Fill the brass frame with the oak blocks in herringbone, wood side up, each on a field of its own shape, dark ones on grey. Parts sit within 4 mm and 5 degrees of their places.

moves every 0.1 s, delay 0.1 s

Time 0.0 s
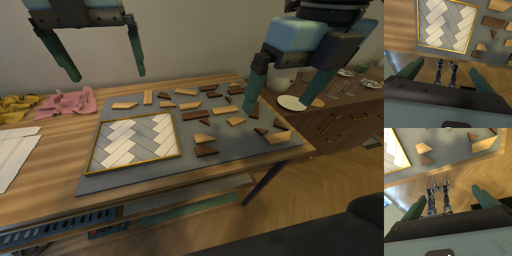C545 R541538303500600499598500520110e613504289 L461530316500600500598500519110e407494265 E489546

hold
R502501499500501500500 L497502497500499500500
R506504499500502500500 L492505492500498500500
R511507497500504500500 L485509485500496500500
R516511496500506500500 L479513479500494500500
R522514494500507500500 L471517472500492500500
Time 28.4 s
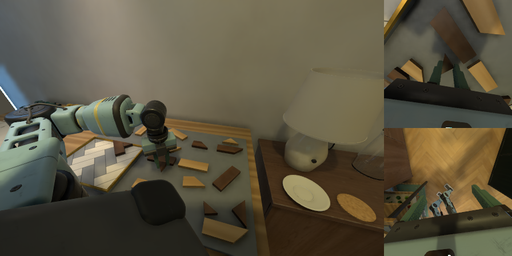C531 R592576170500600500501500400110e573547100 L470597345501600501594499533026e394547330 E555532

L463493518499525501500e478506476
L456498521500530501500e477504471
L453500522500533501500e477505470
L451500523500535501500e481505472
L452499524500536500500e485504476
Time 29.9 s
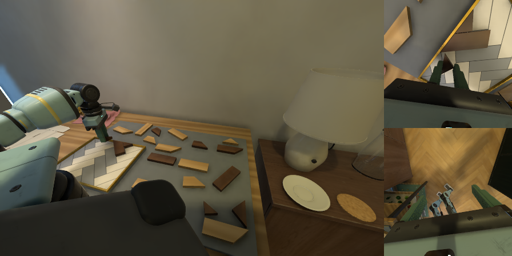C531 R592576170500600500501500400110e574547100 L395593380501600501506501400026e378546307 E555532

L471503515501522501500
L480503511501516500500
L488503506500510500500
L494503503500505501500
L498502502
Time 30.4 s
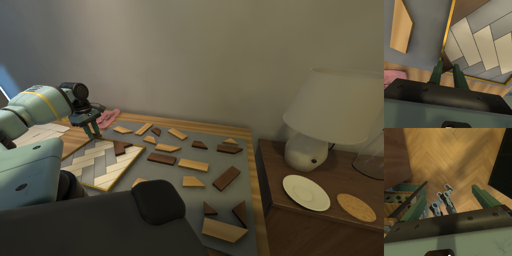C531 R592576170500600500501500400110e574547100 L383595386501600501475501403026e379546310 E555532

hold
hold
hold
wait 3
L500502500500501499500
L500504501
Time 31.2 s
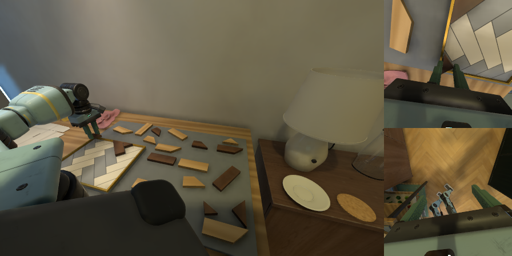C531 R592576170500600500501500400110e574547100 L382595387501600501474501403026e380546310 E555532

L500509501499500499500
L500513500
L499511501
L499506502
hold
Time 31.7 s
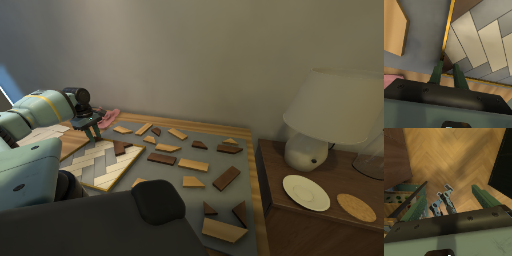C531 R592576170500600500501500400110e574547100 L382600388502600500474500403026e380547311 E555532

L500501500
hold
L499500500500500500510
L500500500500500500507
L500500500
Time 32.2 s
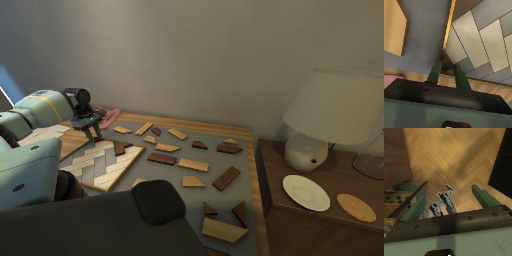C531 R592576170500600500501500400110e574547100 L382601388502600500474500403036e380547311 E555532

hold
hold
hold
L500494500e500503499
L501488501500500500520
L504486505500501500500
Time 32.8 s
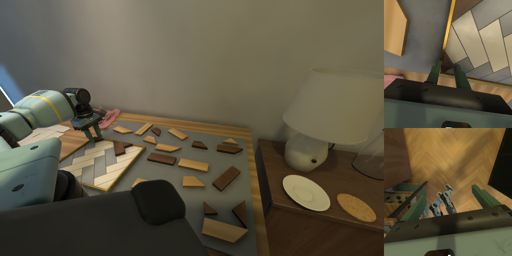C531 R592576170500600500501500400110e574547100 L382599388502600500474500403033e380548311 E555532

L507487510500502501500
L513492517500504501500
L518497523500506500500
L522500531501508500500
L524501534501509500500
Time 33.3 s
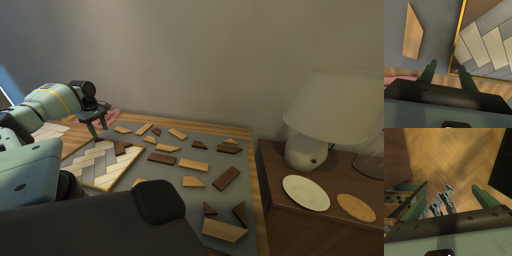C531 R592576170500600500501500400110e574547100 L388594396501600500467500406053e387546322 E555532

L524501532500508501500
L521500527500507501500
L515501521501505500500
L511503515501504500500
L506504510
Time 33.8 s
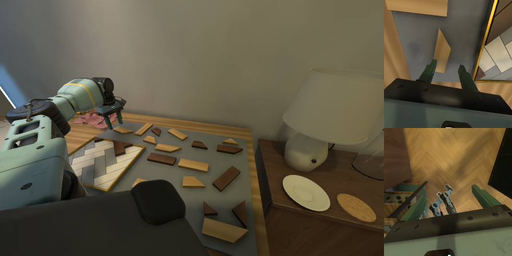C531 R592576170500600500501500400110e573547100 L399595411501600501455501411053e399545335 E555532

L504503506
L502502502500501500500
L501501501
hold
L500500500
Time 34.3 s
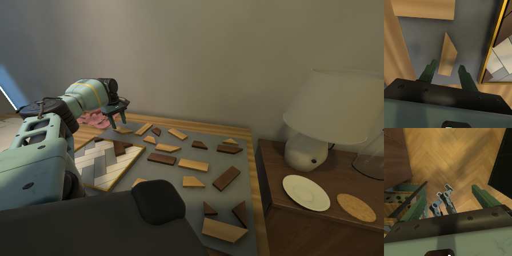C531 R592576170500600500501500400110e574547100 L401596414501600501453501412053e401545337 E555532

hold
hold
L501507500
L501514501
L501517501
L501516501
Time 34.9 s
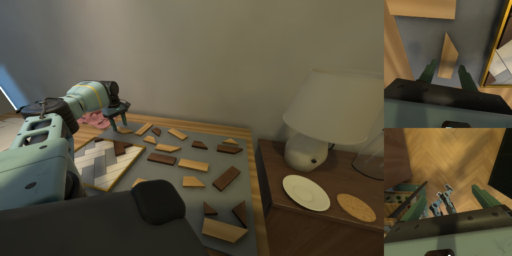C531 R592576170500600500501500400110e574547100 L401601414501600501453501412053e401545337 E555532

L500511500
L500505500
hold
hold
L500500500500499500460
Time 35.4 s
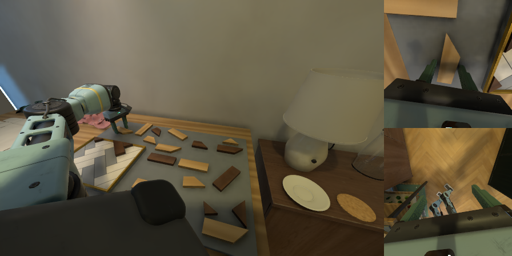C531 R592576170500600500501500400110e574547100 L401604414501600500453501412053e402546337 E555532

L500500500500499500460
L500500500500500500460
L500500500500500500490
L500500500500500500490
L500500500500500500490
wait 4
L500492500
L501484499
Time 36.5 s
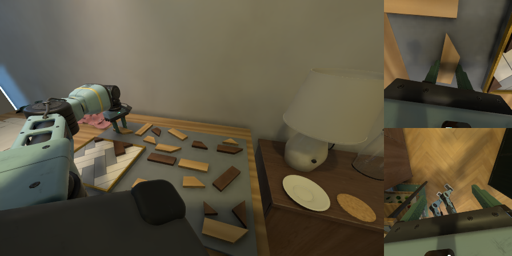C531 R592576170500600500501500400110e574547100 L401604414501600500453501412038e402545337 E555532

L503479492499497500500
L506478484499493500500
L511484473500488500500e474502476
L515492464500484500500e471505471
L518498455500480499500
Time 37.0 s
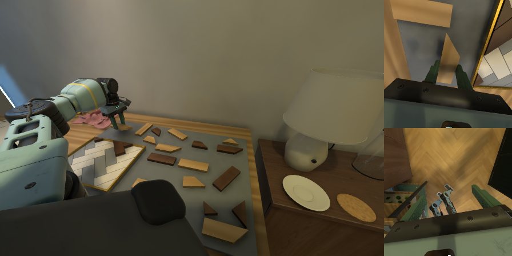C531 R592576170500600500501500400110e574547100 L405594405500600501466501406038e392546327 E555532

L520500450499478499500
L522500446499476499500e475503464
L524500443499475499500e479504466
L524500442499475499500e480503464
L524500442499474499500e484502467
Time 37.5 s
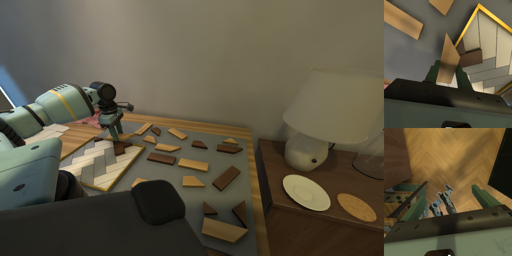C531 R592575169500600500501500400110e574547100 L416593376500600501508501400038e378546307 E555532

L522501447499476499500e488502472
L519502454499480499500e492502478
L515502464499484499500e495501484
L511504473499488499500e496501487
L507503483499493499500e497501491
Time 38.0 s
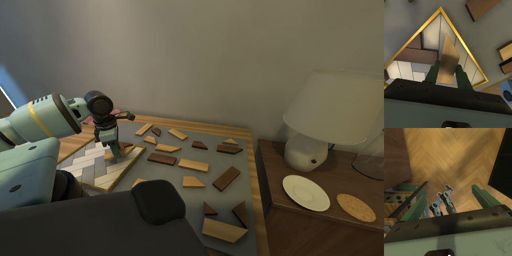C531 R592576170500600500501500400110e574547100 L427595352500600501545501410038e374548296 E555532

L504503490499496500500e498501495
L502502495499498500500
L501501498
hold
hold
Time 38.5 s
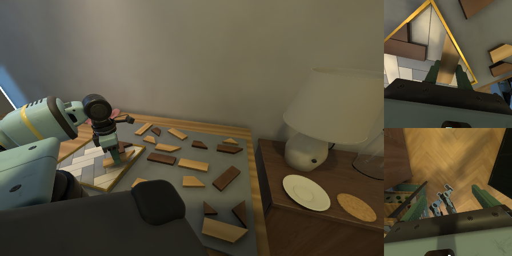C531 R592576169500600500501500400110e574547100 L428595348501600500550500413038e373548294 E555532

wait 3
L499502500
L499504499
L499509499
L500513500
L501511500
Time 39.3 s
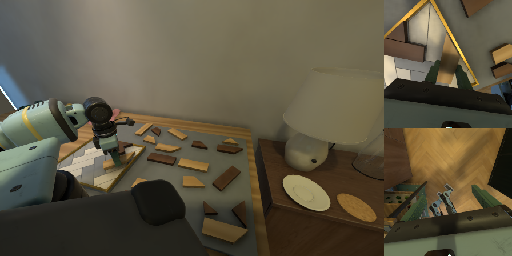C531 R592576169500600500501500400110e574547100 L428599348501600500550499413038e373548294 E555532

L502507499
L501504499
L500501500500499501510
L500501500500499500506
hold
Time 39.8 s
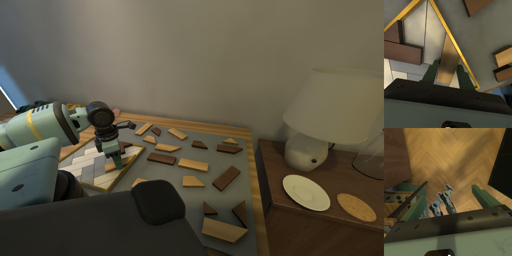C531 R592576169500600500501500400110e574547100 L428601347501600500550500414044e373548294 E555532

hold
hold
hold
L500494500
L501488500500500500509e500501501
L508484499e502501507
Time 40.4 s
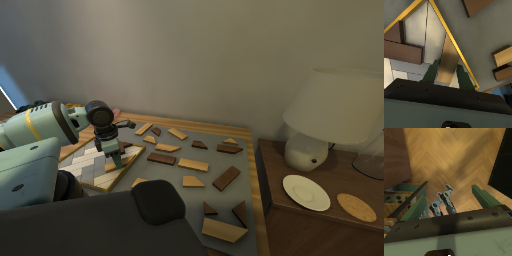C531 R592576170500600500501500400110e574547100 L428599347501600500550500414049e373548294 E555532

L517484497500499500500e504499513
L530490495e507498522
L541497492500498500500e513497532
L552500490500497500500e520497543
L560500488500496500500e526497551
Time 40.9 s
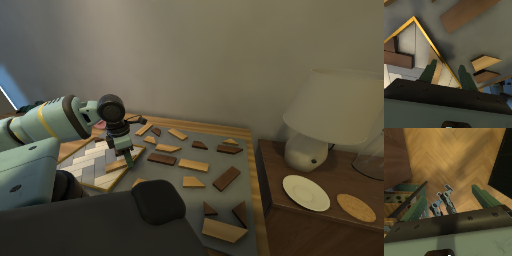C531 R592576170500600500501500400110e574547100 L447595344500600500553500415053e379547309 E555532

L562500487500496500500e534496555
L563501487500496500500e543498557
L563500487500496499500
L563500487500496499500
L562500487499496500500
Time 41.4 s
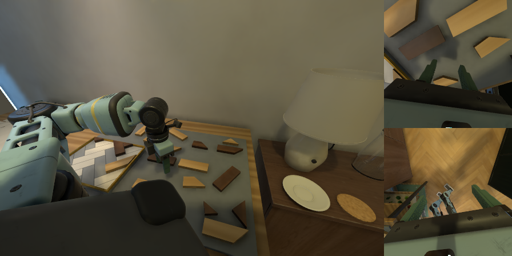C531 R592576170500600500501500400110e574547100 L480595337500600501559500419053e404545338 E555532

L563500487499496500500
L563500487500496499500
L561501487500496499500
L554501488500497499500
L547501490500497499500e552498508
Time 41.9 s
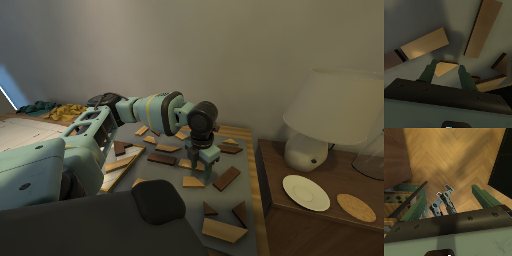C531 R592576170500600500501500400110e573547100 L513595331500600500565500424053e440546354 E555532

L536501493
L526502495501499499500
L516504497
L509504498500499500500
hold
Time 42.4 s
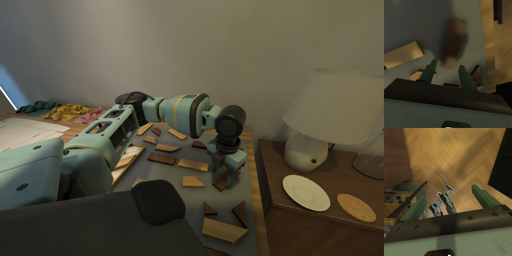C531 R592576170500600500501500400110e574547100 L526596328501600500567500426053e454545355 E555532

L501501500
hold
hold
hold
L499506501
L499513501500501500500
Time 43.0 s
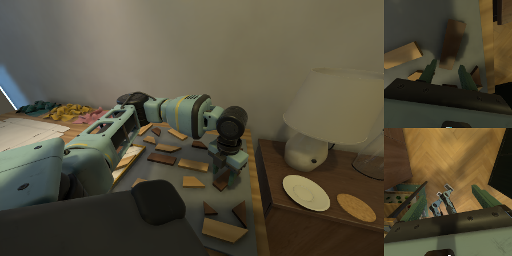C531 R592576170500600500501500400110e574547100 L526597328501600500567500426053e454546355 E555532

L499517501
L499517501
L499512501
L500505500
L500501500
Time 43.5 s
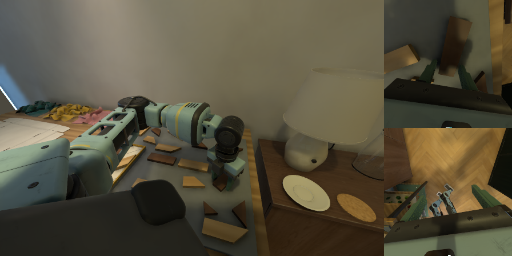C531 R592576170500600500501500400110e574547100 L526604329501600500566500425053e454548355 E555532

hold
L500500500500500500460
L500500500500500500460
L500500500500500500460
L500500500500500500490
L500500500500500500490
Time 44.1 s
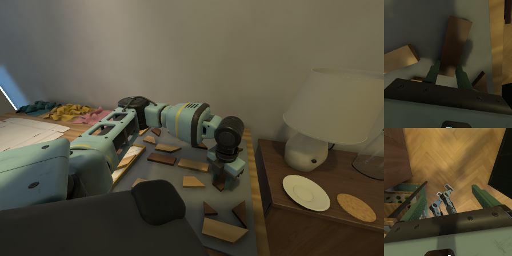C531 R592576170500600500501500400110e574547100 L526604329501600500567500425038e454549355 E555532

L500500500500500500490
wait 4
L500492500
L499484500
L492478501500497500500
L483477504500494500500
L472484507500490500500
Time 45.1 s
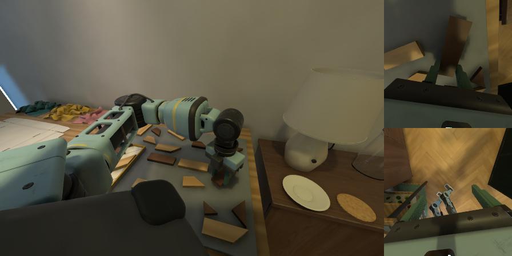C531 R592576170500600500501500400110e573547100 L522596330501600500570500428038e450546355 E555532

L460492510500486500500
L449497512500482500500
L441499514500479500500
L439500514499478500500
L438500515499478500500
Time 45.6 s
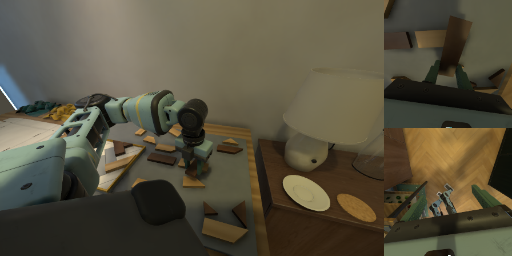C531 R592576170500600500501500400110e574547100 L495594336501600500590499456038e418545347 E555532

L438500515500479501500
L439500514500478501500e441502457
L439500514500478500500e446506451
L438500514500478500500e452504447
L438500515500479501500e460504448
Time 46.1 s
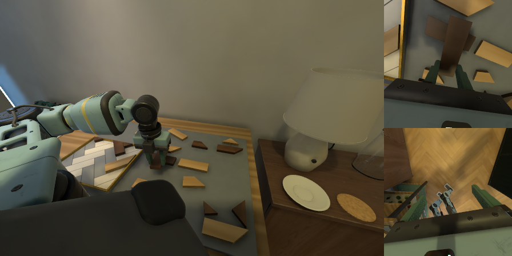C531 R592576170500600500501500400110e574547100 L461594343502600500600498496038e387546322 E555532

L438500515500478501500
L438499515500478500500
L438500514500479500500e480502454
L445500512500481501500e486503464
L453500510500483501500e491502473
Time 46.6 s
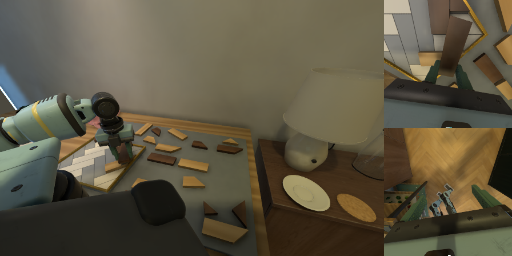C531 R592576170500600500501500400110e574547100 L429594351502600500594498535038e374548297 E555532

L465501509500487501500e495500483
L475503507500491500500
L484503504500494500500
L491503502
L496502501500499501500
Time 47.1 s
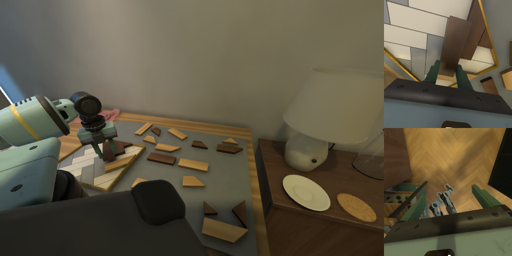C531 R592575169500600500501500400110e574547100 L416595354502600500587499550038e372547290 E555532

hold
L500500500
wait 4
L500502500501500500500
L500505500
L500509500501499501500
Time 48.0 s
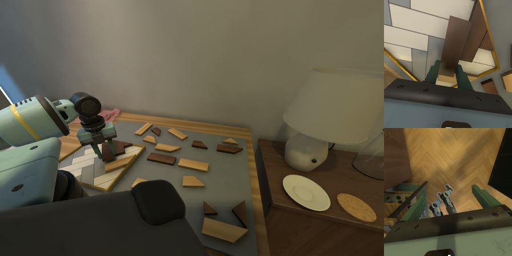C531 R592576169500600500501500400110e574547100 L415596354501600501587499550038e372547290 E555532

L500513500
L501511499500500500500
L502507499
L502503500
L501501500
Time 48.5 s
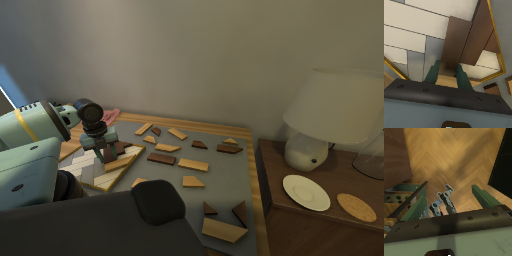C531 R592576169500600500501500400110e574547100 L416601353500600501586499550038e372548290 E555532

hold
L500500500500500500510
L500500500500500500506
Le500505500
hold
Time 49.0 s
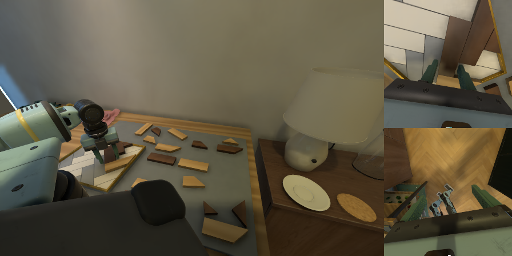C531 R592576169500600500501500400110e574547100 L416601353500600501586499550044e372549290 E555532

hold
hold
hold
L500494500
L501488501500501500509
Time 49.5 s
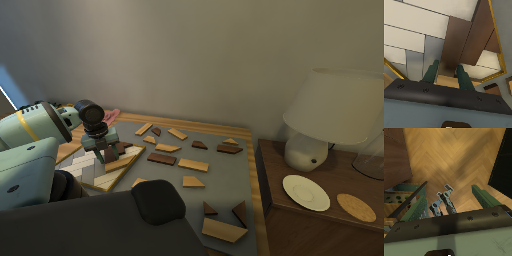C531 R592576170500600500501500400110e574547100 L416600353500600501586499550044e372549290 E555532

L508484503500506500500
L515484505500512500500
L526490509500520500500
L536497513500527500500e513499536
L546500516500535500500e518501544
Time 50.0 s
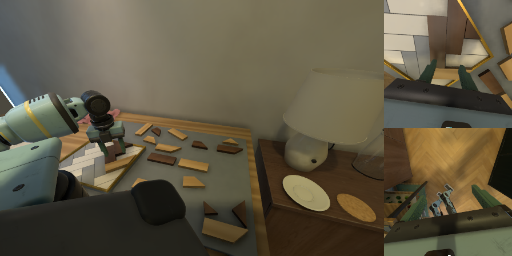C531 R592576170500600500501500400110e574547100 L427594357501600501597499523053e375547301 E555532

L553500518500540500500e523498548
L556500519500543501500e528499551
L556500519500543501500e532500549
L557500520500543500500e537496547
L556502519500542500500e540497543
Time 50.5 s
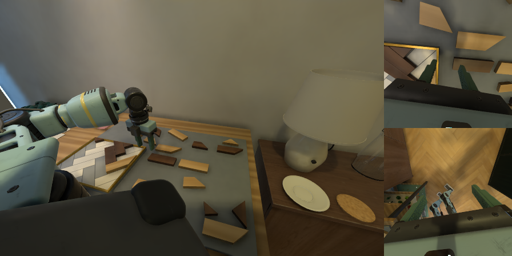C531 R592577170500600500501500400110e574547100 L457595368500600500585500447053e392546328 E555532

L555500519500542500500e542498539
L555499519500543500500
L555500518500543500500
L554500518501542499500
L549501517501538499500
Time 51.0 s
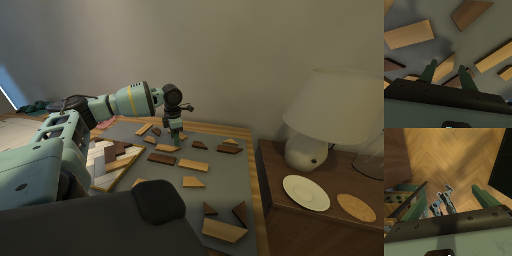C531 R592576170500600500501500400110e574547100 L487594378501600500520500402053e417545346 E555532

L541501514501533500500
L532502511500526500500
L524503508500519500500
L515503505501511499500
L508503503501506499500
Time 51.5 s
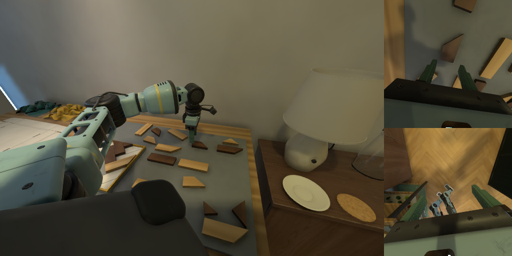C531 R592576170500600500501500400110e573547100 L503596384501600500477500403053e433546352 E555532

L503502502500503500500
hold
hold
hold
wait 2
L500507499
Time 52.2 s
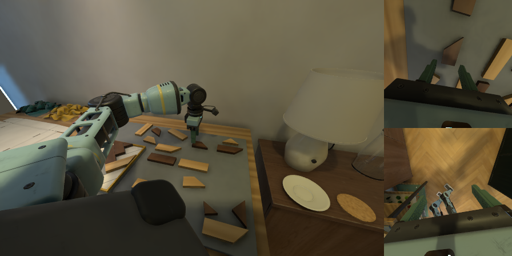C531 R592576170500600500501500400110e574547100 L504596384501600500474500403053e434546353 E555532

L500514498e499500500
L499517498
L500515499
L500511500
L500506500
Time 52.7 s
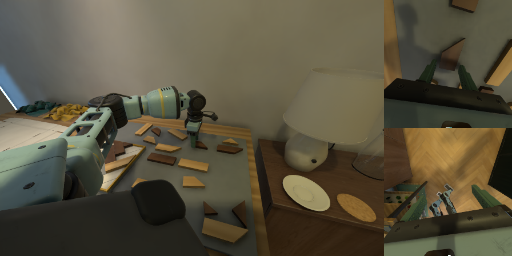C531 R592576170500600500501500400110e574547100 L503603384501600500474500403053e433547352 E555532

hold
hold
L500500500500500500460
L500500500500500500460
L500500500500500500460
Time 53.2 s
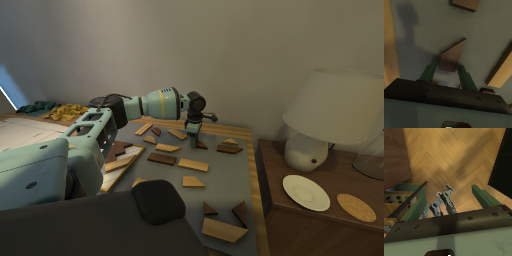C531 R592576170500600500501500400110e574547100 L503604384501600500474500403039e433547352 E555532

L500500500500500500461
hold
hold
L500492500
L499484500
L493478499500496500500
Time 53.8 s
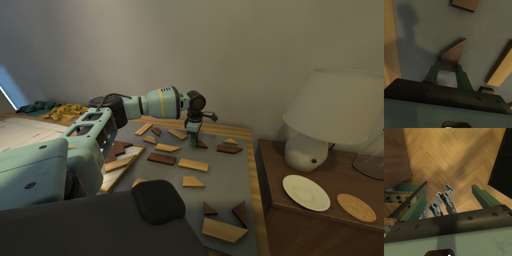C531 R592576170500600500501500400110e574547100 L503601384501600500474500403038e433546352 E555532

L484477499500491500500
L471484498500484500500
L460493497499478500500
L450498497499473500500
L443499496500469500500
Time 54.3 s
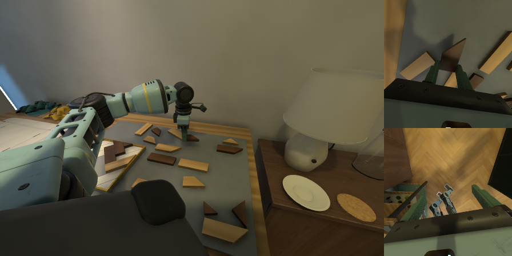C531 R592576170500600500501500400110e573547100 L486594382501600500508500400038e418545347 E555532

L439500496500467500500
L438500496500466500500
L438500496499466500500e459502469
L439500495499467500500e463504467
L440500495500467500500e467503466
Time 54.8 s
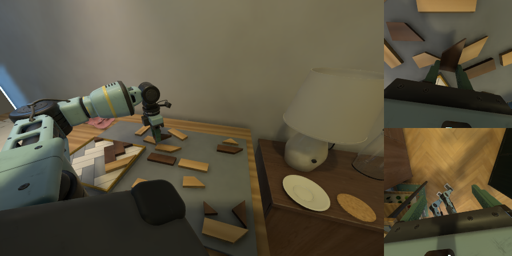C531 R592576170500600500501500400110e574547100 L453594380501600500566499425038e394546330 E555532

L439500496500467501500e471503467
L438500496500467501500e474503466
L439500496500466500500e477500466
L439500495500466500500e480501467
L439499495500467500500e484501471
